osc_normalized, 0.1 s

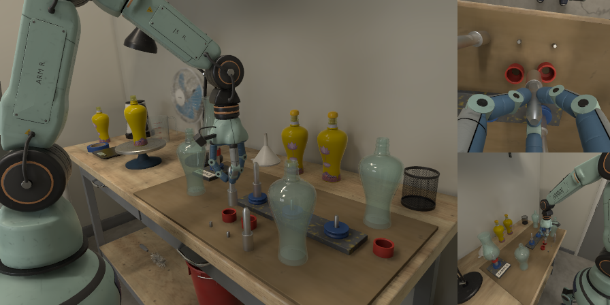R 364 -123 142, -1 0 -100, 39 92 0, 10, tips 0 -12 146, 11 6 146, -12 8 146. Base. Camera -73 -681 419, 59 75 -29, 77 -63 -7

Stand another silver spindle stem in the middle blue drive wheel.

[0.111, -0.085, 0.042, 0.000, 0.000, 0.000, 1.00, 0.000, 0.000, 0.000, 0.000, 0.000, 0.000, 0.000, 0.000, 0.000, 0.000, 0.000, 0.000]
